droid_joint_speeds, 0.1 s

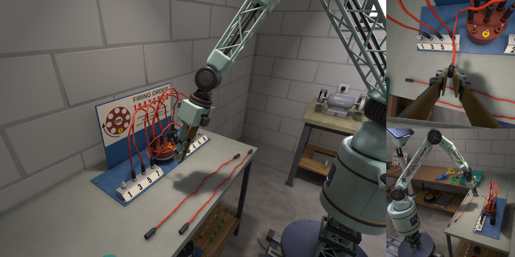R joints -34 38 110 22 15 18, 695 490 158, 20 25 -95, -4 -96 -26, 15. Torso joints 143. Base. Camera 248 1042 661, 51 -73 -47, -81 -58 2

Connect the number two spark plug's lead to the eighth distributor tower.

[0.02, -0.23, 0.53, 0.20, -1.00, -0.70, 1.00, 0.000, 0.000, 0.000, 0.00]
